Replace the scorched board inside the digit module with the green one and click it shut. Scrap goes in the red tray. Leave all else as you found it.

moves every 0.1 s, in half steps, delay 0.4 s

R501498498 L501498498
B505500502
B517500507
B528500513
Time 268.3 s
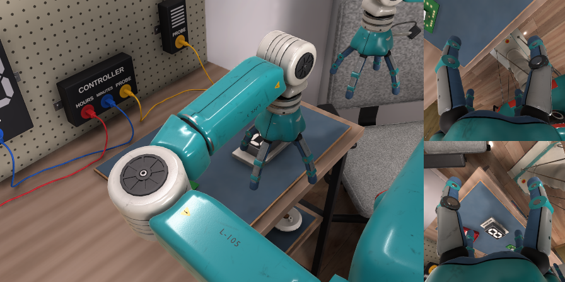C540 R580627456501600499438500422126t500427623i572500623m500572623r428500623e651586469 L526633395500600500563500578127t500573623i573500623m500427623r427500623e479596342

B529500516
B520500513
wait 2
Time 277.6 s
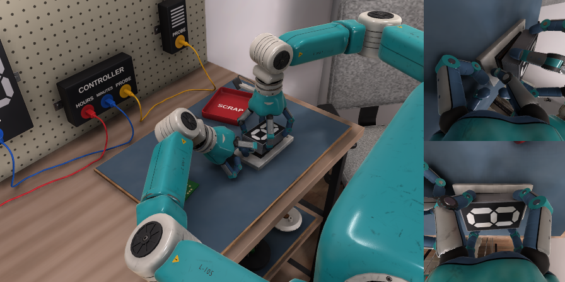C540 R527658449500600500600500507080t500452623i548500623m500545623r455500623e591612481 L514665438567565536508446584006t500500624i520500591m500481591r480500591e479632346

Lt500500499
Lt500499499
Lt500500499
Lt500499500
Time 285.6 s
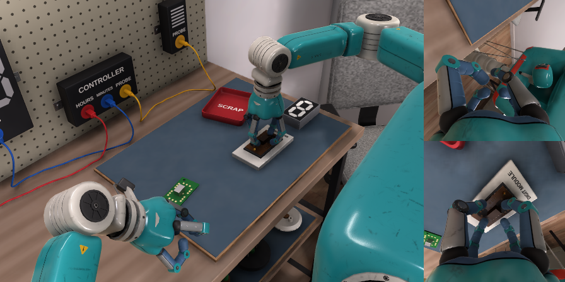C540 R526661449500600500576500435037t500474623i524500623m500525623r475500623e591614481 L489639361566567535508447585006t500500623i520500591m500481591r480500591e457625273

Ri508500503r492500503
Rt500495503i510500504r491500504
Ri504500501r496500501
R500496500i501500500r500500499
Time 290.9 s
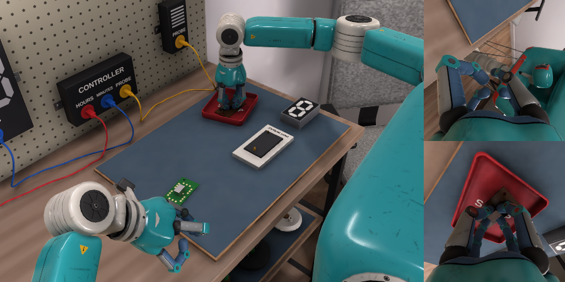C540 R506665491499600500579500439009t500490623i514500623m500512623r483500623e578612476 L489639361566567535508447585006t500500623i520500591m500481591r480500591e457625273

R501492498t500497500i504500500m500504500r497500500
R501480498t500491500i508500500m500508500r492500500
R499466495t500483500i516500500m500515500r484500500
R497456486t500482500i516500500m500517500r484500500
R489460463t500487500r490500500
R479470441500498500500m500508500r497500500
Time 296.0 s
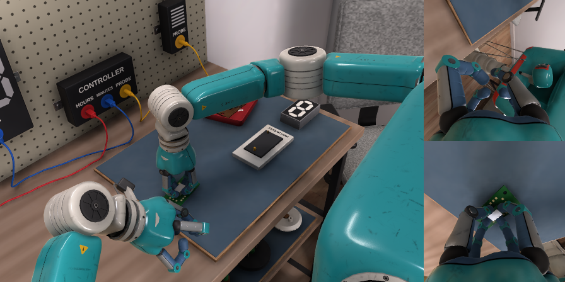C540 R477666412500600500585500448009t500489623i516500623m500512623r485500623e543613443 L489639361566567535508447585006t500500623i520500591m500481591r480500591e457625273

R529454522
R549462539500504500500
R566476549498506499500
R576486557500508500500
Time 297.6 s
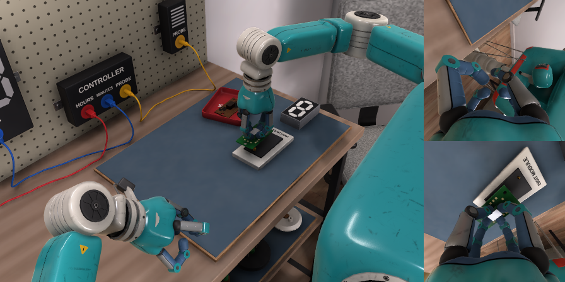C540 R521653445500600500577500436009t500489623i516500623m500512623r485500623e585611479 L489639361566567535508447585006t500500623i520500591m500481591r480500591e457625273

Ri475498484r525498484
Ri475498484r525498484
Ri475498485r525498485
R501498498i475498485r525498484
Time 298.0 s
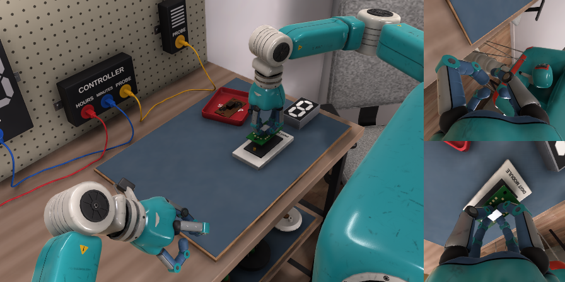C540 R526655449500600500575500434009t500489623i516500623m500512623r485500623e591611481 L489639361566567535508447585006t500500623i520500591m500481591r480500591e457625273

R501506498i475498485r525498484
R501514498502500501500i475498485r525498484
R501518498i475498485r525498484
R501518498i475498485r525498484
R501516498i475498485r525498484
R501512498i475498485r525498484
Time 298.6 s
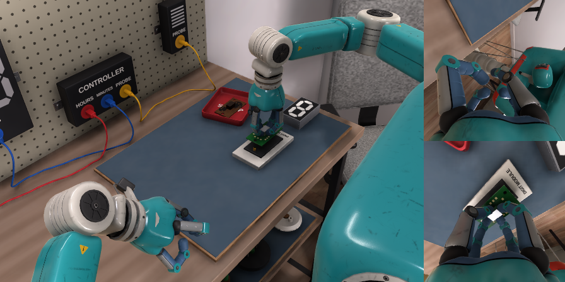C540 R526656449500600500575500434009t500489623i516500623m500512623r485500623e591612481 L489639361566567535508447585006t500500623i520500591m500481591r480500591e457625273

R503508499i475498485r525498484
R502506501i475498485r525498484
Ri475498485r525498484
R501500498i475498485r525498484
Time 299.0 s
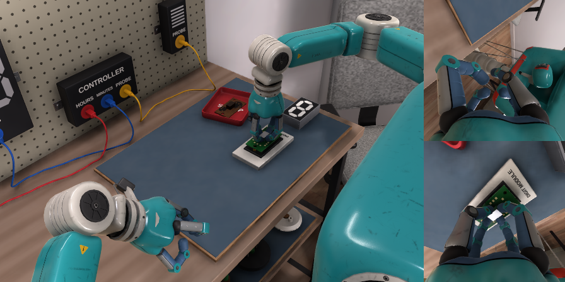C540 R526660449500600500576500434009t500489623i516500623m500512623r485500623e591614481 L489639361566567535508447585006t500500623i520500591m500481591r480500591e457625273

Ri475498485r525498484
Ri475498485r525498484
Rt500513493i481498489m500483489r519498489
Rt500504498i493499497m500494497r507499497
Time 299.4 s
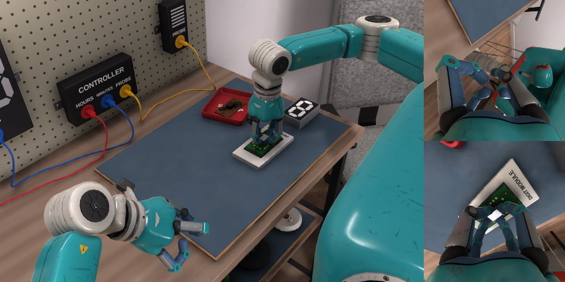C540 R526662449500600500576500434009t500489623i516500623m500512623r485500623e591615481 L489639361566567535508447585006t500500623i520500591m500481591r480500591e457625273

R502500501t500499500i501500500m500501500r499500500
Rt500498500i502500500m500502500r498500500
R502498501t500497500i503500500m500503500r497500500
R501492498t500496500i504500500m500504500r496500500
R501486498t500491500i508500500m500508500r492500500
R501476498i505500500r495500500
R500468500i501500500
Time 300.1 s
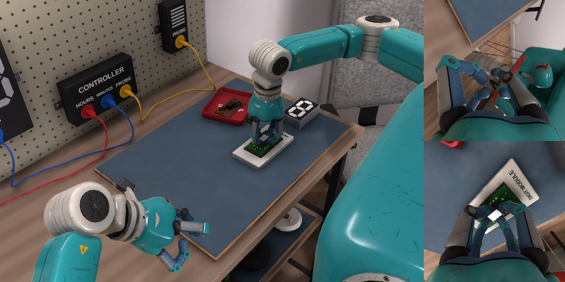C540 R526662449499600500576501434013t500487623i518500623m500514623r483500624e591615481 L489639361566567535508447585006t500500623i520500591m500481591r480500591e457625273

R500472500
R503482499
R503490499m500501500
hold
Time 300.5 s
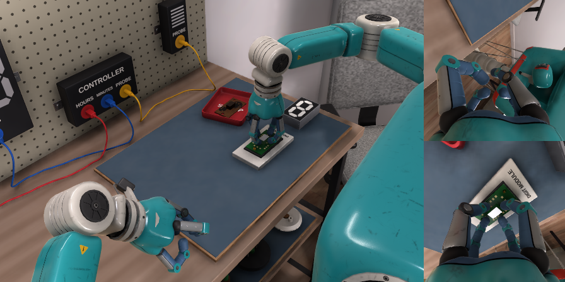C540 R526660449500600500575500434027t500479623i524500623m500520623r477500623e591614481 L489639361566567535508447585006t500500623i520500591m500481591r480500591e457625273

hold
hold
R506496506500494500500t500492500i508500500m500508500r492500500
R516496516500488500500t500483500i516500500m500517500r484500500
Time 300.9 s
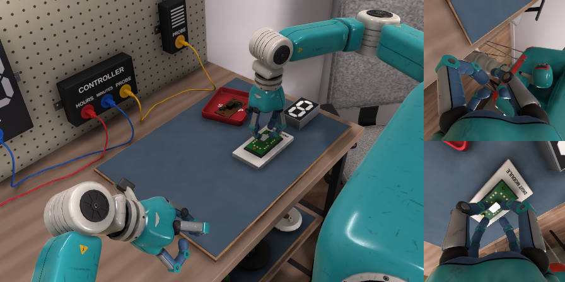C540 R526656449500600500575501434031t500478623i523500623m500522623r477500624e591612481 L489639361566567535508447585006t500500623i520500591m500481591r480500591e457625273

R530496532500476500500t500477500i524500500m500524500r477500500
R542496546502464501500t500474500i527500500m500527500r473500500
R555496563502452501500t500474500i528500500m500528500r472500500
R567496575501444498500t500481499i520500499r480500499
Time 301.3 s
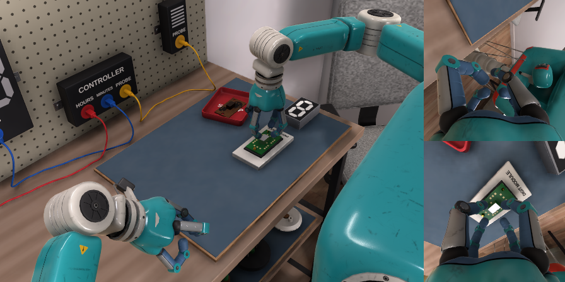C540 R527656450500600500577500437039t500473623i526500623m500526623r473500624e591611481 L489639361566567535508447585006t500500623i520500591m500481591r480500591e457625273

R569494579501442498500i512500499
R564494573501444498500
R553496560501454498500t500499500
R541496545500466500500
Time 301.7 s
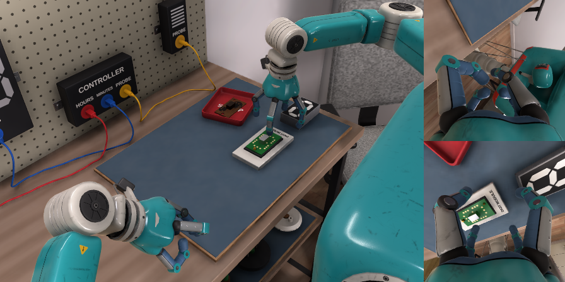C540 R537655461499600500593501462102t500442624i557500624m500557624r443500625e603609484 L489639361566567535508447585006t500500623i520500591m500481591r480500591e457625273

R526496527500478500500r499500500
R514496515500488500500
hold
hold
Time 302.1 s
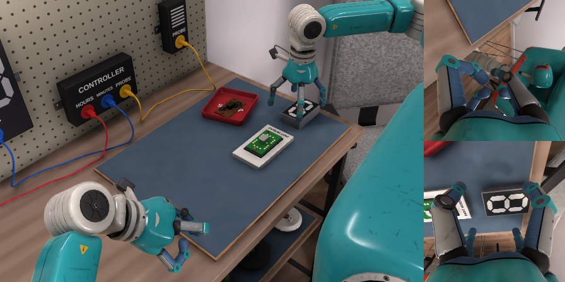C540 R549655476500600500600500499115t500435623i565500623m500564623r436500623e621604484 L489639361566567535508447585006t500500623i520500591m500481591r480500591e457625273

R501498498
hold
R501500498t500505500i496500500m500497500r504500500
R502506501m500496500r505500500
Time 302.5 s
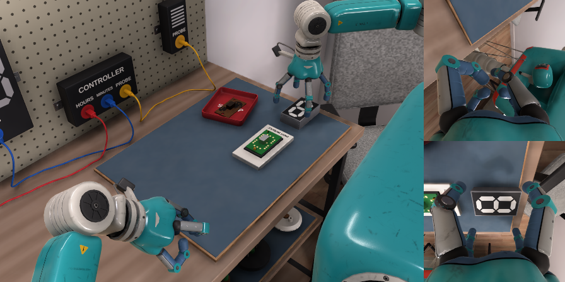C540 R552655479500600500600500507115t500435623i565500623m500564623r435500623e625602484 L489639361566567535508447585006t500500623i520500591m500481591r480500591e457625273

R503516502t500505500i496500500m500496500
R503528502i496500500m500496500r505500500
R503538502t500502500i495500500m500496500r505500500
R503534502t500502500m500496500r505500500
R502524501t500502500i495500500m500496500r505500500
R500516500t500503500i495500500m500496500r505500500
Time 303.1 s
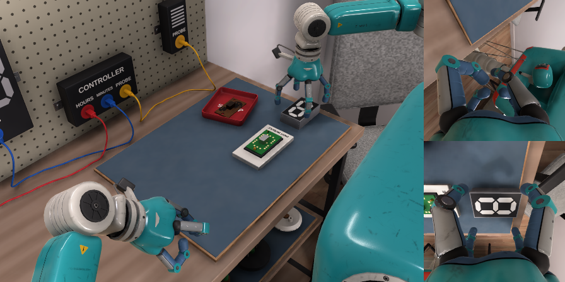C540 R552657479500600500600500506107t500440623i561500623m500561623r439500623e625603484 L489639361566567535508447585006t500500623i520500591m500481591r480500591e457625273

R500510500t500503500i495500500m500496500r505500500
Rt500503500i495500500m500496500r505500500
Rt500503500i495500500m500495500r505500500
Rt500504500i495500500m500495500r505500500
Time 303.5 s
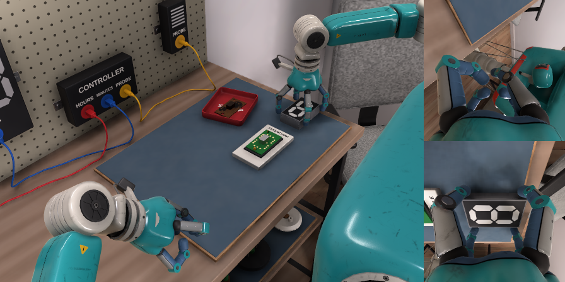C540 R553664480500600500600500507100t500443623i556500623m500556623r445500623e625606484 L489639361566567535508447585006t500500623i520500591m500481591r480500591e457625273

Rt500504500i499500500m500495500r505500500
Rt500504500m500501500r501500500
Rt500512500i480500498m500481498r519500498
R503498499t500526496i460500490m500461491r538500490
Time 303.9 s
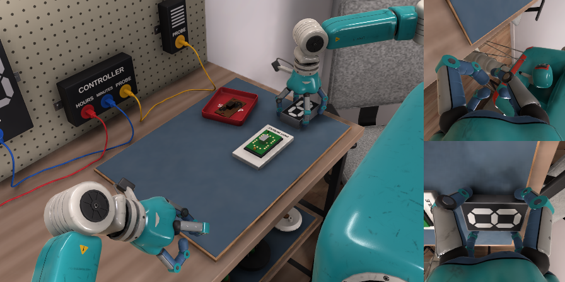C540 R553666480500600500600500506092t500446623i550500623m500552623r450500623e625607484 L489639361566567535508447585006t500500623i520500591m500481591r480500591e457625273

Rt500537490i449500479m500448479r550500478
Rm500450480r549500479
R501496498
R501490498
R500482500t500534491
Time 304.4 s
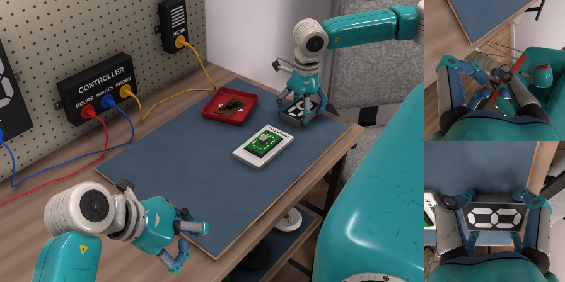C540 R553666480500600500600500506083t500451623i547500623m500548623r455500623e625607484 L489639361566567535508447585006t500500623i520500591m500481591r480500591e457625273

R500470500
R498458496
R490456485
R478458471
R458468449
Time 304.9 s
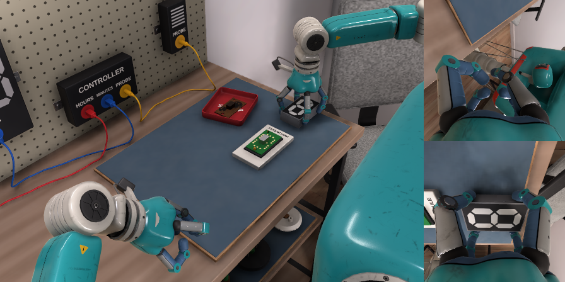C540 R553664480500600500600500506082t500452623i546500623m500547623r455500623e625606484 L489639361566567535508447585006t500500623i520500591m500481591r480500591e457625273

R443480431
R435490422
R434494419
R440498425
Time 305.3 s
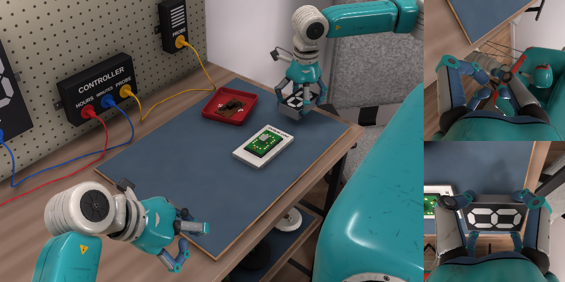C540 R550656477500600500600500506082t500452623i546500623m500547623r455500623e623604484 L489639361566567535508447585006t500500623i520500591m500481591r480500591e457625273

R448500434
R462502451499500502500
R474502466
R486502480
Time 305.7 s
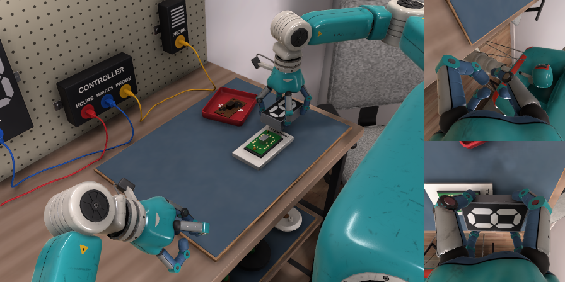C540 R536653461500600500600500507082t500452623i546500623m500547623r455500623e605608484 L489639361566567535508447585006t500500623i520500591m500481591r480500591e457625273

R493500491
R498500496
hold
hold
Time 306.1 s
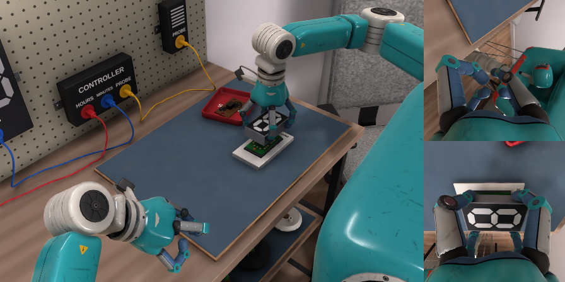C540 R527654450500600500600500507082t500452623i546500623m500547623r455500623e592611482 L489639361566567535508447585006t500500623i520500591m500481591r480500591e457625273

hold
R503504499500498500500
R503512499499496502500
R503522499
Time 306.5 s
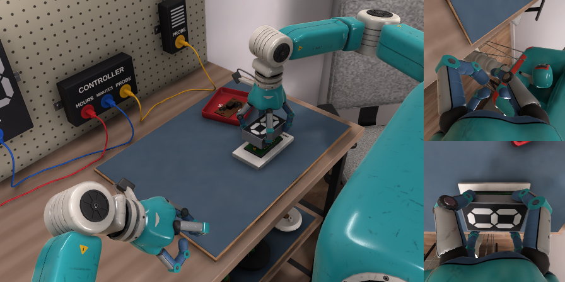C540 R526655449500600500600500507082t500452623i546500623m500547623r455500623e591611481 L489639361566567535508447585006t500500623i520500591m500481591r480500591e457625273

R503526499
R501522498500498500500
R501514498
R503510499
R502508501
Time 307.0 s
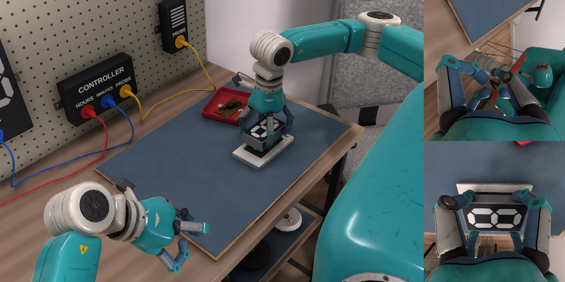C540 R526658449499600500600501509082t500452623i546500623m500547623r455500623e591613481 L489639361566567535508447585006t500500623i520500591m500481591r480500591e457625273

R502508501
R500512500i451501480r548501479
R500516500i452501480r548501479
R502518501i452501480r548501479
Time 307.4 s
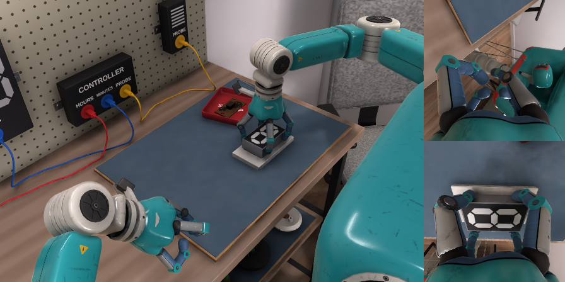C540 R526662449499600499600501509082t500452623i546500623m500547623r455500623e592615481 L489639361566567535508447585006t500500623i520500591m500481591r480500591e457625273

R502522501
R502526501
R502528501
R502530501
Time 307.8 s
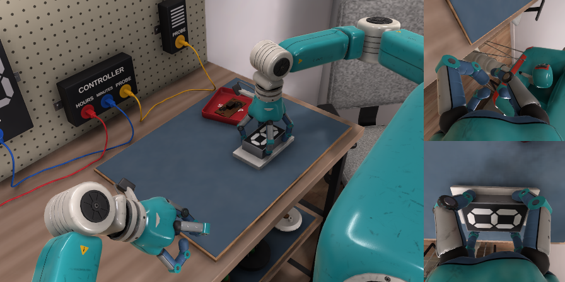C540 R526663449499600500600501509082t500452623i546500623m500547623r455500623e592616481 L490639361566567535508447585006t500500623i520500591m500481591r480500591e457625273

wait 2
R502522501
R502514501
R502506501
R502500501
R502494501
R502492501
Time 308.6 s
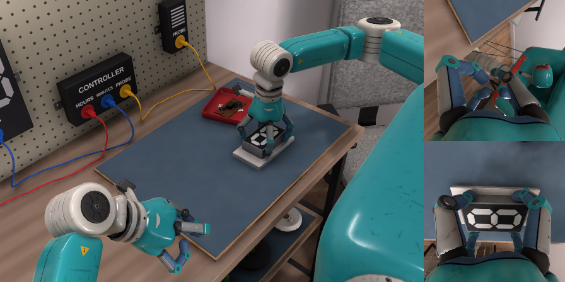C540 R526663449499600500600501510082t500452623i546500623m500547623r455500623e592616481 L490639361566567535508447585006t500500623i520500591m500481591r480500591e457625273

hold
hold
R501494498
hold
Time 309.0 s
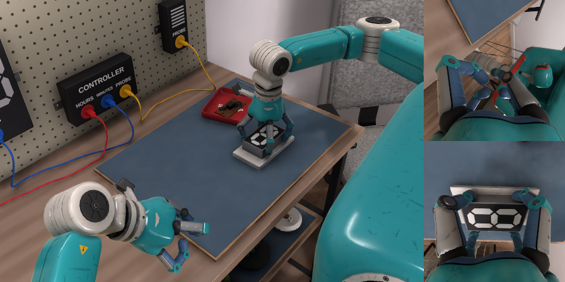C540 R526663449500600500600500509082t500452623i546500623m500547623r455500623e592615481 L489639361566567535508447585006t500500623i520500591m500481591r480500591e457625273

hold
R501500498
R501504498
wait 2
Rt500527495i461500488m500461489r538500488
